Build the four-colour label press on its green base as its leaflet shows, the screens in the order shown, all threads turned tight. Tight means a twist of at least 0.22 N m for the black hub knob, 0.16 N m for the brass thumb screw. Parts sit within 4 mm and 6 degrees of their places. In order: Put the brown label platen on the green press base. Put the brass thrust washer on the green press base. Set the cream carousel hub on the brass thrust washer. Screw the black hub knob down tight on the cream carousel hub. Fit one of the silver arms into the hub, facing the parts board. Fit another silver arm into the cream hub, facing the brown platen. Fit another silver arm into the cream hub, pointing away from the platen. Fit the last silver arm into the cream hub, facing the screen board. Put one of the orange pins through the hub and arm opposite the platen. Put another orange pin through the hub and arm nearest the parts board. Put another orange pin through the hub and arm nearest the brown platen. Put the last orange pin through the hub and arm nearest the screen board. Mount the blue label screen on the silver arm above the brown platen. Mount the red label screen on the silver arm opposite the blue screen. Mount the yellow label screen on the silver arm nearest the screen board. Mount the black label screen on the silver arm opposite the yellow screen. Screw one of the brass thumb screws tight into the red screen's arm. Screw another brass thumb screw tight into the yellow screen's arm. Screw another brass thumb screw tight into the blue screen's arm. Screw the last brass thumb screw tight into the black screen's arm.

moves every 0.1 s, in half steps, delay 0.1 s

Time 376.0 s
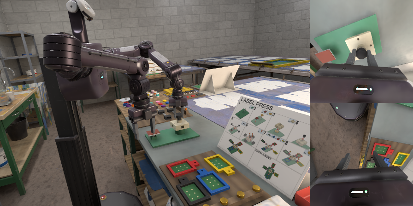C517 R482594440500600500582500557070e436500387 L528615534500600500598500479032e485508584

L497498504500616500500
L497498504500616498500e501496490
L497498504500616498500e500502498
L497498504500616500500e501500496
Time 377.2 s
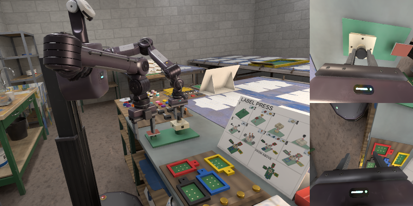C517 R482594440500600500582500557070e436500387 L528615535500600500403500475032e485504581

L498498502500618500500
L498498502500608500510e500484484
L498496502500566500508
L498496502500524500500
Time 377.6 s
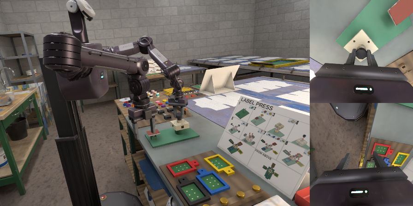C517 R482594440500600500582500557070e436500387 L528615534500600500416500554032e485502579

hold
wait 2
L497500504
hold
hold
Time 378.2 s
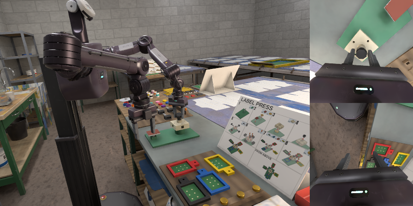C517 R482594440500600500582500557070e436500387 L528615535500600500419500558040e485501579

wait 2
L498498502500452500500e502530518
L498498502500406500500
L497500504500392500500
L498498502500390498500
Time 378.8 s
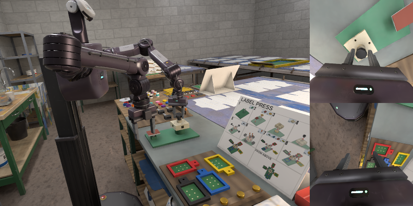C517 R482594440500600500582500557070e436501387 L528615535500600500403499526040e485506582

L498498502500390500500
L498498500498390500500
L498500502500392498500e501520504
L497500504500392500500
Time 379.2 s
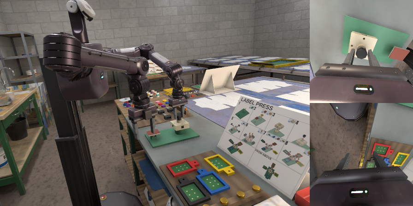C517 R482594440500600500582500557070e436500387 L528615535500600500423500437040e484513586

L498498502500390500500
L496500501500390500500
L498498502500390500500e500518498
L498498502500390500500e501502494
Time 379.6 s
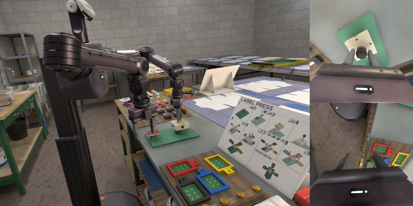C517 R482594440500600500582500557070e436500387 L528615534500600500485500401040e484518588

L498498502500390498500e501502496
L496500501500390498500e501500496
L496500501500390500500e501496492
L498498502498390500500e503502494
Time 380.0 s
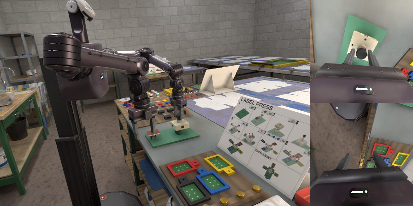C517 R482594440500600500582500557070e436501387 L528615535500600501565500424040e484518588

L500498502498390500500e503500494
L497498504500390500500
L498498502500390500500e503504492
L498500502500390500500e503500490
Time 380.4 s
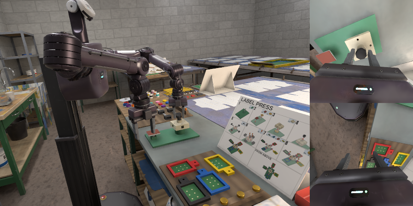C517 R482594440500600500582500557070e436500387 L528615535500600500600500498040e484519588

L498498500500392500500e499498494
L496498501498392500500e500498498
L498498502498390500500e500502498
L497498504500388500500e503500492
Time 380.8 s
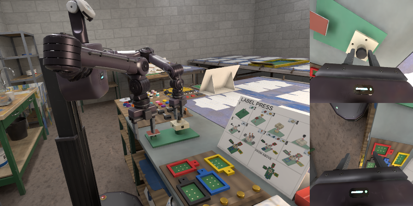C517 R482594440500600500582500557070e436501387 L528615534500600500569500573040e484518588

L496500503500390500500
L498498502500398500480e498518500
L498500502500436500500
hold
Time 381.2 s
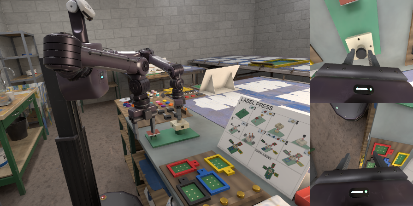C517 R482594440500600500582500557070e436500387 L528615535500600501493499600040e484520588

hold
L498498502
hold
L497498504500508500500
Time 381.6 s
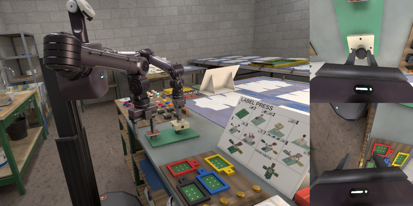C517 R482594440500600500582500557070e436500387 L528615534500600501484499599032e484520588

L498498502500546500500
L498498502500590500500e504478488
L498498502500608500500
L498498502500610500500
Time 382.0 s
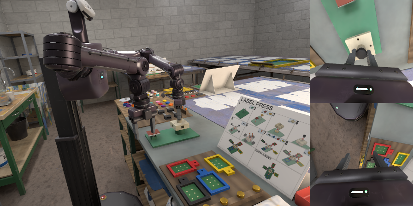C517 R482594440500600500582500557070e436500387 L528615534500600501519499598032e484518587

L498498502500610500500e504474486
L498498502500610500500
L498498502500612500500
L498498502500612500500e503470480
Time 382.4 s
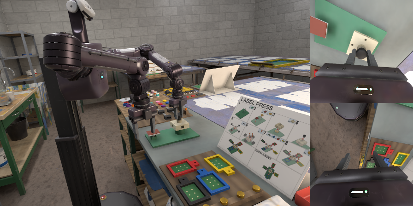C517 R482594440500600500582500557070e436500387 L528615534500600500586500551032e485512585

L498498502500610500500
L498498502500610500500
L498498502500612500500e499488490
L498498502502612500500e501502494
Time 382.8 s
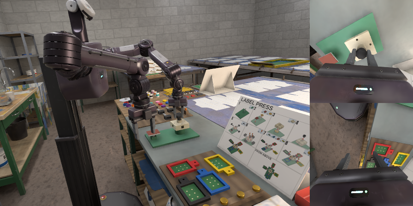C517 R482594440500600500582500557070e436500387 L528615534500600500591500458032e485505582

L497498504502610500500e503510496
L498498502500610500500e500502498
L498496502500610500500e501500490
L498496502500612500500e501500496
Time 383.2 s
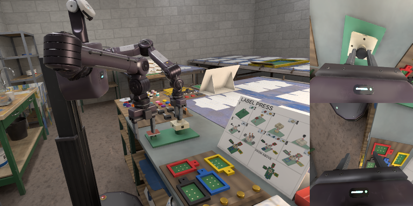C517 R482594440500600500582500557070e436501387 L528615534500600500528500404032e485505582

L498496502500612500500e501500496
L497496504500610500500e500504498
L497496504502610500500e503506494
L497496504502612500500e503504492
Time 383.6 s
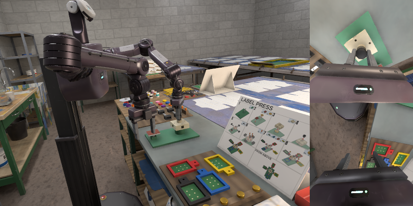C517 R482594440500600500582500557070e436501387 L528615534500600500456500410032e485505582

L498496502500610500500e501498492
L498496502500610498500e501500490
L498496502500612498500e501500496
L497496504500612500500e500500498
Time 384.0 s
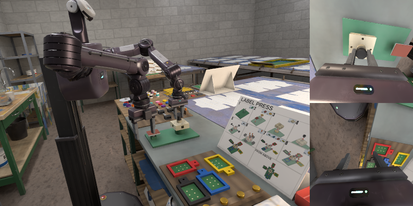C517 R482594440500600500582500557070e436500387 L528615534500600500403500474032e485505582

L497496504500612500500
L497496504500602500510
L497496504500564500508
hold
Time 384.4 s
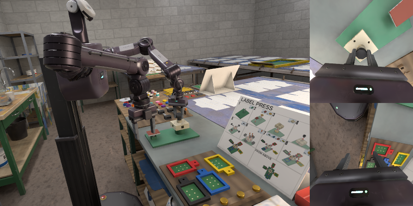C517 R482594440500600500582500557070e436500387 L528615534500600500419500559032e485502580

hold
L497496504500500498500
hold
hold
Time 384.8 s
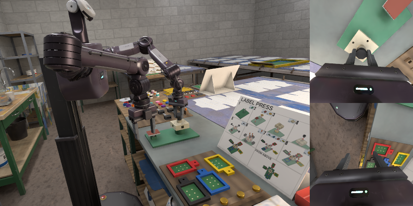C517 R482594440500600500582500557070e436500387 L528615534500600500422500562033e485502580

hold
hold
L498500500
hold
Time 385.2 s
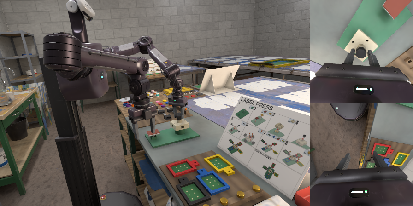C517 R482594440500600500582500557070e436500387 L528615535500600500422500562040e484502580

hold
hold
L498498502500454500500
L498498502500406500500
